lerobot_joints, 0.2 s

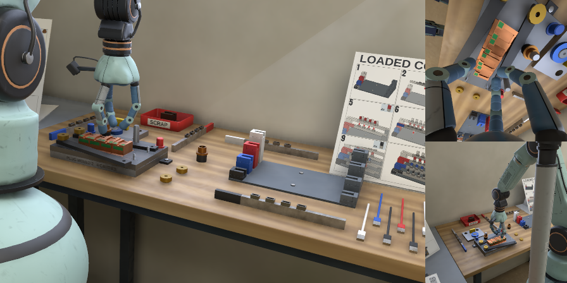R joints -7 16 126 -1 31 10, 370 52 87, 1 1 -100, 100 -3 1, 32, tips 0 -46 147, 10 4 146, -13 7 148. Torso joints 286. Base. Camera -483 -500 381, 89 34 -31, 37 -92 7
{"j1.pos": -7.4, "j2.pos": 15.6, "j3.pos": 125.6, "j4.pos": -0.9, "j5.pos": 31.1, "j6.pos": 9.9, "grip.pos": 22, "thumb_x.pos": 0.0, "thumb_y.pos": -46.0, "thumb_z.pos": 147.0, "index_x.pos": 9.6, "index_y.pos": 4.5, "index_z.pos": 146.4, "middle_x.pos": -12.8, "middle_y.pos": 7.2, "middle_z.pos": 148.3, "t1.pos": 285.9, "forward.pos": 0.0, "left.pos": 0.0, "turn_left.pos": 0.0}

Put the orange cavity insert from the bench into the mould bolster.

{"j1.pos": -7.7, "j2.pos": 15.9, "j3.pos": 125.8, "j4.pos": -1.4, "j5.pos": 30.7, "j6.pos": 10.6, "grip.pos": 22, "thumb_x.pos": 0.0, "thumb_y.pos": -45.5, "thumb_z.pos": 147.0, "index_x.pos": 10.2, "index_y.pos": 5.0, "index_z.pos": 146.7, "middle_x.pos": -12.9, "middle_y.pos": 7.2, "middle_z.pos": 148.2, "t1.pos": 285.9, "forward.pos": 0.0, "left.pos": 0.0, "turn_left.pos": 0.0}
